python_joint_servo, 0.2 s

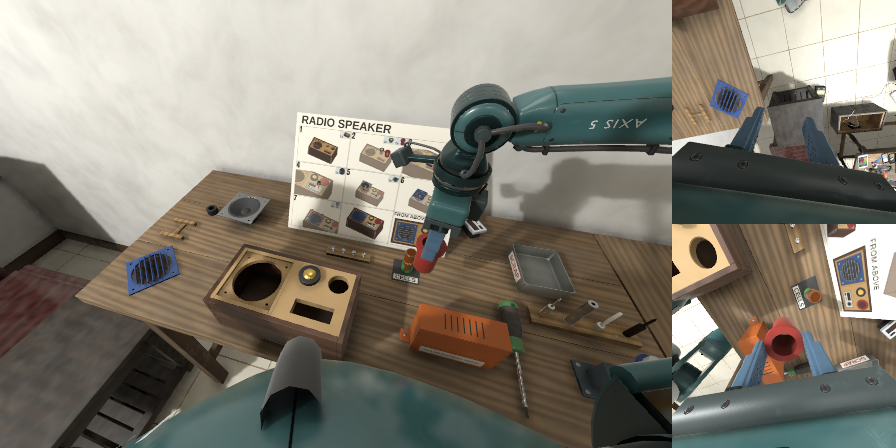R joints 117 53 -115 122 -78 80 7, 378 -206 990, 0 0 -100, 85 -53 0, 48. L joints 135 90 -114 113 98 -109 67, 332 441 1064, 0 0 -100, -68 74 0, 52. Torso joints 389. Base. Head -7 45. Camera 110 -10 1320, 70 -8 -71, -12 -99 0
right.servo_j([2.044, 0.921, -2.002, 2.131, -1.356, 1.390, 0.117])
right.gripper.move(0.048)
left.servo_j([2.349, 1.579, -1.982, 1.977, 1.715, -1.910, 1.165])
left.gripper.move(0.052)
torso.move(0.389)
base.move(0.000, 0.000, 0.000)
head.move(-0.118, 0.783)

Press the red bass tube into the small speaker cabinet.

right.servo_j([2.042, 0.741, -1.978, 2.111, -1.309, 1.333, 0.382])
right.gripper.move(0.038)
left.servo_j([2.347, 1.582, -1.984, 1.979, 1.712, -1.906, 1.164])
torso.move(0.391)
